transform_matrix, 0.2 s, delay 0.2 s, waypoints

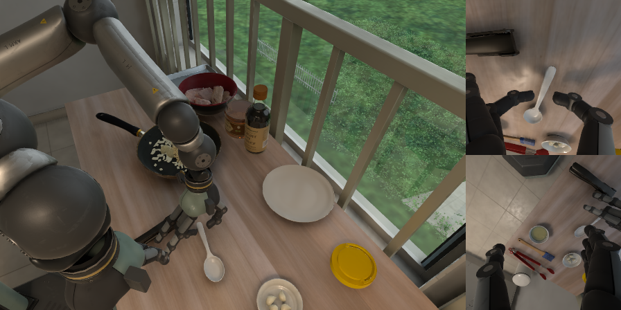R 556 68 224, 0 0 -100, 0 100 0, 126, tips 0 -75 145, 23 74 147, 0 74 147, -23 74 147. L 569 303 25, 5 -21 -98, 65 75 -13, 26, tips 0 23 129, 23 -102 129, 0 -21 131, -23 -102 129. Camera 734 -21 666, -18 67 -72, 96 27 1
right matrix: -1.000 -0.001 -0.003 0.556 -0.001 1.000 -0.003 0.068 0.003 -0.003 -1.000 0.224; gripper: 0.126; thumb: 0.000 -0.075 0.145; index: 0.023 0.074 0.147; middle: 0.000 0.074 0.147; ring: -0.023 0.074 0.147
left matrix: -0.756 0.652 0.049 0.569 0.631 0.747 -0.212 0.303 -0.175 -0.129 -0.976 0.025; gripper: 0.026; thumb: 0.000 0.023 0.129; index: 0.023 -0.102 0.129; middle: 0.000 -0.021 0.131; ring: -0.023 -0.102 0.129

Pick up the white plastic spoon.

right matrix: -1.000 -0.002 -0.002 0.556 -0.002 1.000 -0.001 0.068 0.002 -0.001 -1.000 0.223
left matrix: -0.756 0.652 0.048 0.570 0.630 0.747 -0.212 0.305 -0.175 -0.130 -0.976 0.002; gripper: 0.027; thumb: 0.000 0.024 0.129; middle: 0.000 -0.022 0.131
